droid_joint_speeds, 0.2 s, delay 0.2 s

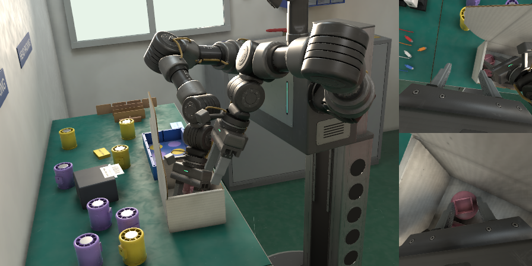R joints 108 -13 -118 102 -54 -16 -2, 486 99 24, 40 20 -89, 44 -90 0, 51. L joints 131 42 -109 142 -71 1 -3, 447 239 192, 41 -8 -91, -21 -98 0, 64. Torso joints 627. Base. Camera 812 1123 697, -33 -86 -39, -92 38 -7

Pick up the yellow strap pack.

[0.18, 0.05, 0.15, 0.16, -0.10, 0.11, 0.12, 0.54, 0.00, 0.00, 0.00, 0.01, 0.00, 0.00, 0.01, 0.41, 0.001, 0.000, 0.000, 0.00]
